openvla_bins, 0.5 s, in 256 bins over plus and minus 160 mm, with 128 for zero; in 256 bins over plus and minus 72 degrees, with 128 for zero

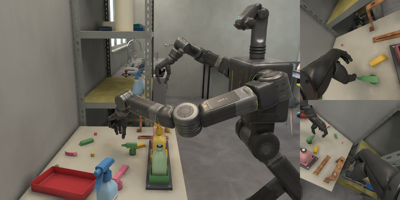R 70 -103 1381, 0 97 26, -100 -1 2, 6, tips 15 32 124, 16 61 126, 6 43 74, -10 40 66, -21 39 60. L -140 163 1199, 0 97 26, 47 23 -85, 44, tips 15 -17 124, 24 -76 125, 6 -77 126, -10 -40 66, -22 -39 59. Base. Camera 564, 0 -97 -26

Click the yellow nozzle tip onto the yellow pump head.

132 127 128 128 128 128 15 128 128 128 128 128 128 128 128 128 128 128 128 128 128 128 132 125 128 128 128 128 118 128 128 128 128 128 128 128 128 128 128 128 128 128 128 128 151 138 128
